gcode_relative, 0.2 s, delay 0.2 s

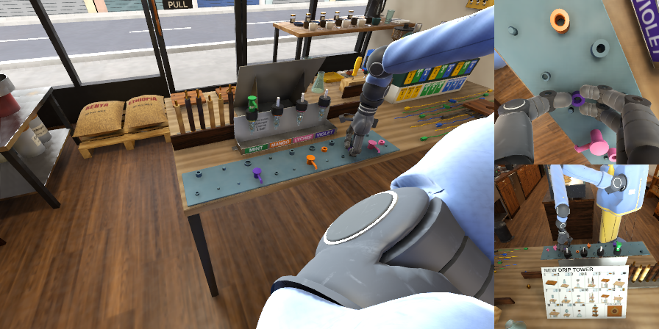R 330 -882 808, 1 0 -100, 50 -87 1, 11, tips 0 -18 158, 15 14 160, -15 15 160. Base. Camera 111 -68 1374, 54 -52 -66, -70 -71 0

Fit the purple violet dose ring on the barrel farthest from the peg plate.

G91 G1 X0.1 Y-0.2 Z4.7 A0.0 B0.0 C0.0 S0.0
